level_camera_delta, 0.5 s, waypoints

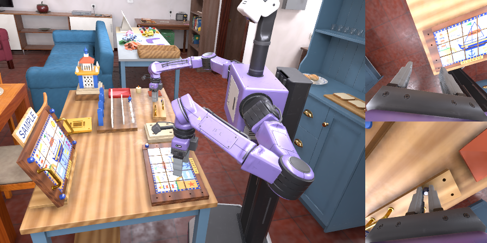R -138 699 1577, 0 100 0, 27 0 96, 16. L 30 541 691, 0 100 0, 29 0 96, 67. Base. Camera 733, 3 48 88, 100 -6 0

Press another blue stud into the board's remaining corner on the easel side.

R490463430500500500485 L500500500
